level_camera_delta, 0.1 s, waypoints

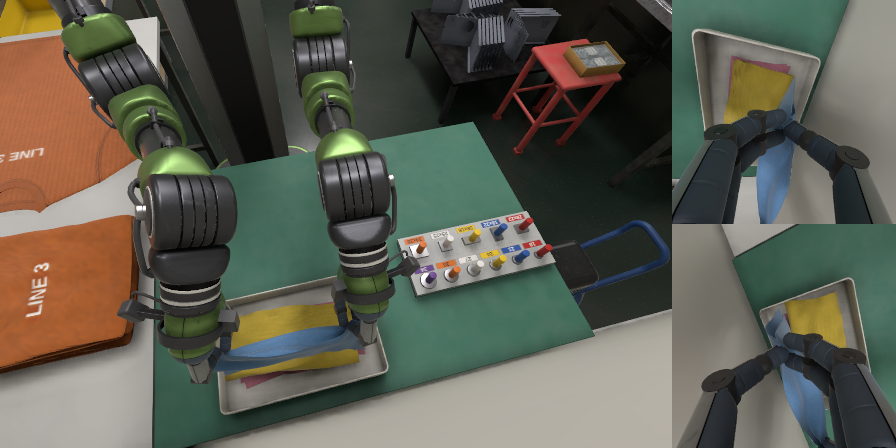R -168 499 59, -10 98 -17, 2 17 99, 0, tips 0 -4 141, 12 8 145, -12 7 145. L 27 533 105, -9 97 -22, 36 -17 -92, 0, tips 0 8 143, 12 -6 144, -12 -5 145. Base. Camera 707, 0 89 46, 100 0 0

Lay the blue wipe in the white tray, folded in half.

R507518476499499499500t500509496i500489495m500492496 L508518477503501497500t500491496i500504498m500507496 B500499500
